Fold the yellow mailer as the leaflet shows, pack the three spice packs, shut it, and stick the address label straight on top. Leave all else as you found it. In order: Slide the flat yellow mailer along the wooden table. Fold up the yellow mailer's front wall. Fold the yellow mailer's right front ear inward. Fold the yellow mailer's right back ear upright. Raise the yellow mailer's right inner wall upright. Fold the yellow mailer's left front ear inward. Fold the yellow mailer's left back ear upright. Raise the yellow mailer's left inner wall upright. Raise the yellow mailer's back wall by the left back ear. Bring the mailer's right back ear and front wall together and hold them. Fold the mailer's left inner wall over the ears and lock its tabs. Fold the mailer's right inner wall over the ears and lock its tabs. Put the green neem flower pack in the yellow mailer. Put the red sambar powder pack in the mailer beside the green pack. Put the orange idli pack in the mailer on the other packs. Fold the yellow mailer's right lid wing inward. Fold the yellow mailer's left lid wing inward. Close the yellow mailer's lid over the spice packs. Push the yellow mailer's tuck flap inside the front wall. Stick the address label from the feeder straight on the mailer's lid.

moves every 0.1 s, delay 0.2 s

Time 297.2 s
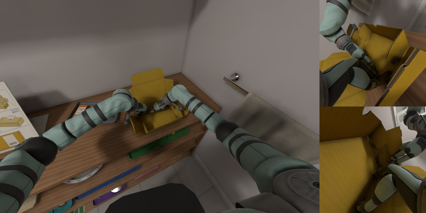C548 R497637365479590537411498455052t513493602i514580606m506536562e569598304 L474625348469591526413484452000t512467604i516457605m504457604e413586278 E487543

Ri501496501 L503504495500500501500
L501502498
hold
hold
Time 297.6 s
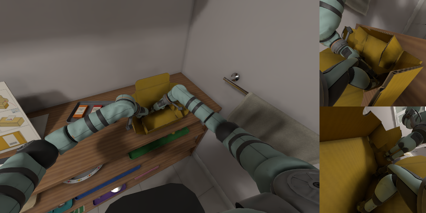C548 R497637365479590537411498454052t513493602i513580606m506536562e569598304 L476628345467590529414483453000t512468604i518457605m504457604e413588277 E487543

Ri500496501
hold
Lt504479491i499511495m500503499
Ri501497500
hold
Ri501498500
hold
